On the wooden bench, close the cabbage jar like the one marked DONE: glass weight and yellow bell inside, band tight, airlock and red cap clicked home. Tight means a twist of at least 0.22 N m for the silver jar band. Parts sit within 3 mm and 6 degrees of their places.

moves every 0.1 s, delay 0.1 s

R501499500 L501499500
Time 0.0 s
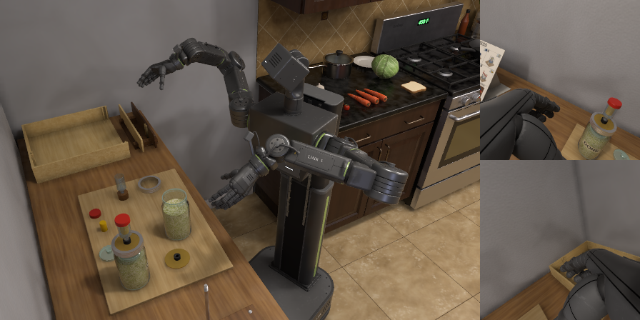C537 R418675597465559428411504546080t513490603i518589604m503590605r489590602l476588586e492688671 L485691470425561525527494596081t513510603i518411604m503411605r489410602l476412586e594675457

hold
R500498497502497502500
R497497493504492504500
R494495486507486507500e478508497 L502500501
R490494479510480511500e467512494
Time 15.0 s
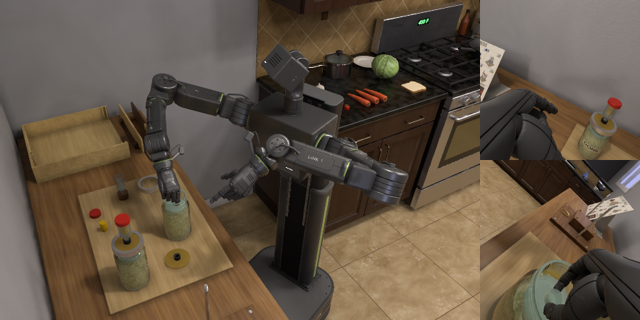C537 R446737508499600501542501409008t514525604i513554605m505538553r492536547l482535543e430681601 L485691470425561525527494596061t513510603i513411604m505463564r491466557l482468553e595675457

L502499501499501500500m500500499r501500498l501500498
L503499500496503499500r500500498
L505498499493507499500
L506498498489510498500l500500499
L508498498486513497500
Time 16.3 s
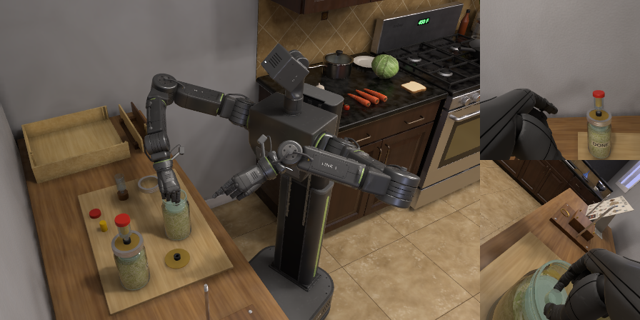C537 R446737508499600501542501409008t513525604i513554605m505538553r492536547l482535543e430681601 L491690467441577522561526575061t513511603i513411604m505463563r491467556l482467550e604678458

L510498498482517496500e510501503
L510497499482517496500
L510497498482517496500
L510497498482517496500
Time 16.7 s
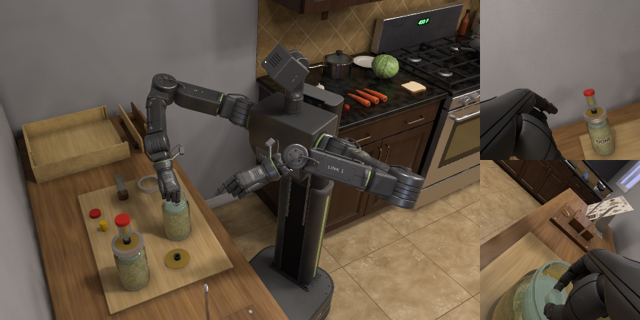C537 R446737508499600501542501409008t513525604i513554605m505538553r492536547l482535543e430681601 L494690466448583517575536555061t513511603i513411604m505463563r491467556l482467550e607679458

L509498499482517496500
L510498499482517496500
L510498498482516496500
L510498498482517496500
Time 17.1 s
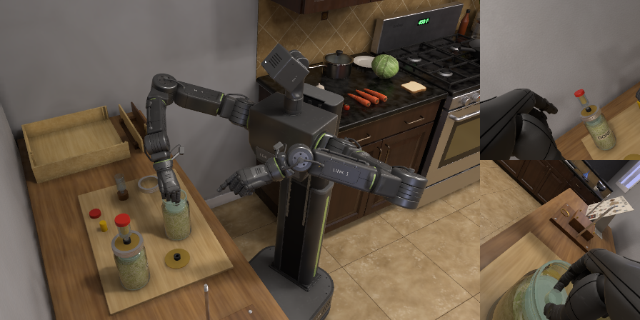C537 R446737508499600501542501409008t513525604i513554605m505538553r492536547l482535543e430681601 L497689465454588509585541532061t513511603i513411604m505463563r491467556l482467550e609680459

L510498499481517496500
L510498499482517496500
L510498499482517496500
L510498499482517496500
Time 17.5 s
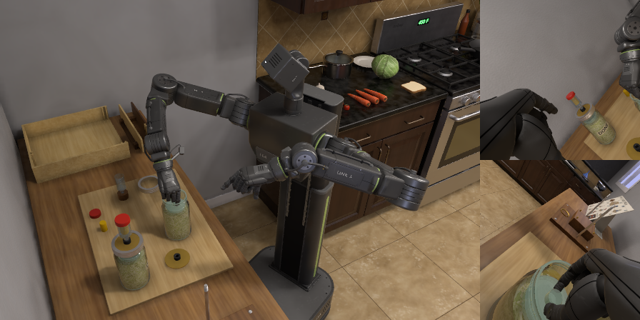C537 R446737508499600501542501409008t513525604i513554605m505538553r492536547l482535543e430681601 L500689464458591498591542507061t513511603i513411604m505463563r491467556l482467550e611682459

L510498499482517496500
L510498498482517496500
L510498498482517496500
L510498499482517496500
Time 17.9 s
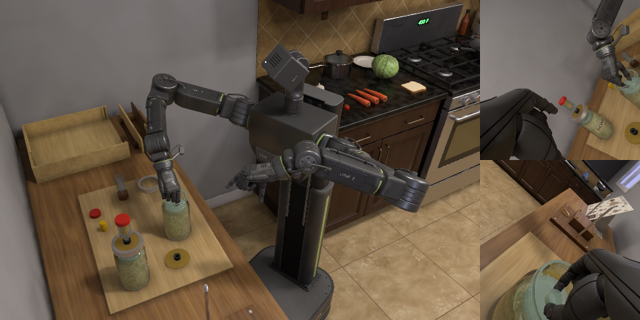C537 R446737508499600501542501409008t513525604i513554605m505538553r492536547l482535543e430681601 L503689463461591488591537482061t513511603i513411604m505463563r491467556l482467550e611683459

L510498499482517496500e500497501
L510499499482517496500e500497501
L510499499482517496500e499498500
L510499499482517496500
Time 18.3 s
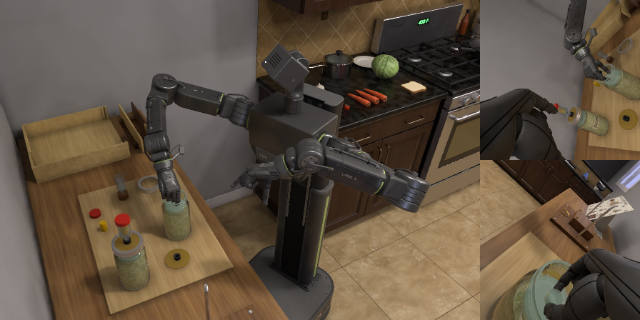C537 R446737508499600501542501409008t513525604i513554605m505538553r492536547l482535543e430681601 L506688462461589477587527458061t513511603i513411604m505463563r491467556l482467550e611683459

L510499499482517496500
L510498499482516496500
L510498499483515496500
L509499499486513497500
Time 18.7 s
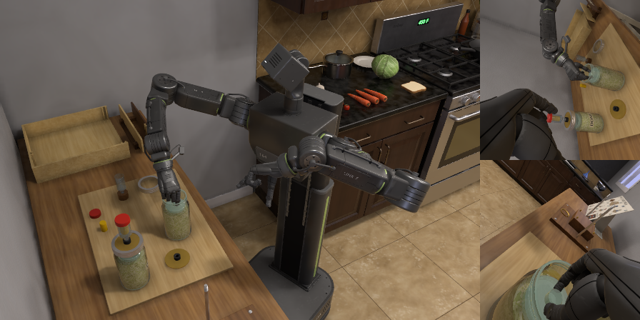C537 R446737508499600501542501409008t513525604i513554605m505538553r492536547l482535543e430681601 L509688461460585467578513438061t513511603i513411604m505463563r491467556l482467550e611683459

Rt499507499i500492498 L507499500489510498500
L505500500493507498500
hold
hold
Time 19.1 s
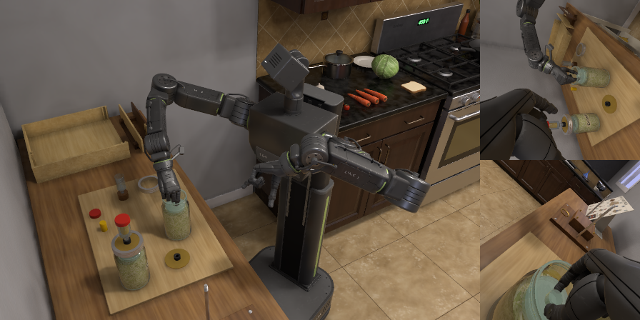C537 R446737508499600501542501409008t512525604i513554605m505538553r492536547l482535543e430681601 L511687460457581460569502428061t513511603i513411604m505463563r491467556l482467550e611683459

hold
hold
hold
hold
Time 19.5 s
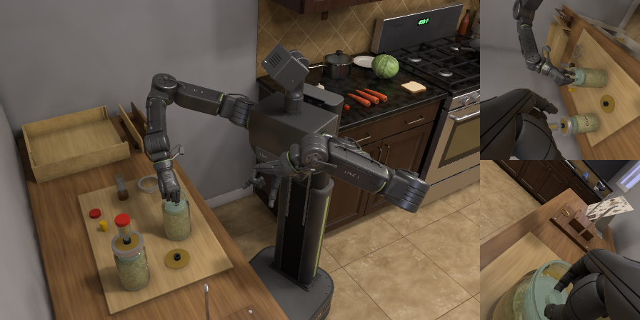C537 R446737508499600501542501409008t512525605i513554605m505538553r492536547l482535543e430681601 L512688460457581460568500427061t513511603i513411604m505463563r491467556l482467550e611683459

hold
L501498502
hold
R501499501
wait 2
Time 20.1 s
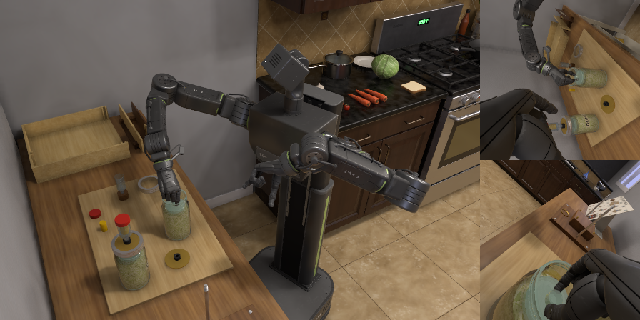C537 R446737508499600501542501409008t512525605i513554605m505538553r492536547l482535543e430681601 L512687460457581460568500427061t513511603i513411604m505463563r491467556l482467550e611683459

Rt501504499i501496499 L495506503t500495501i500505501
Rt500501500i500499500 L487514505501501499500t500489501i500511501
Rt500499500i500501500 L476526508502502498500t500488501i500511501
Rt500498500i500502500 L467535510502503497500t500487500i500512500
L460542513503503496500t500488500i500513500e467500490
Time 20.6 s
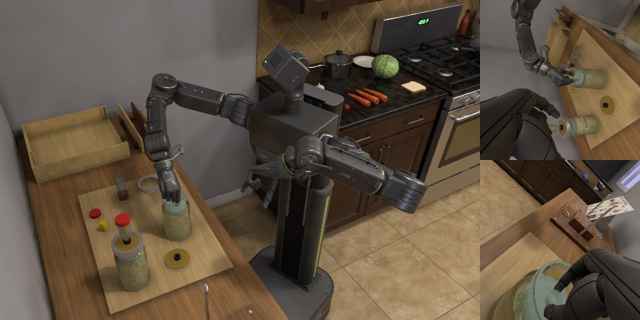C537 R446737508499600501542501409009t512524605i513555605m505538553r492536547l482535543e430681601 L508691461458582461568500426046t513501605i513421605m505463563r491467556l482467550e608683458

L456546514503503496500t500495500i500503500
Rt500498500m500500501r500499501l500500501 L454548515503504496500t501484499i501515499m500500499r500499499l500500499
R501498501t501499500m500499505r500498503l500499503 L453549516503504497500t500499500i500502500m500500499l501500500
R501490501r500499505 L453549516503504497500t500497500i500503500m500501500l501500500
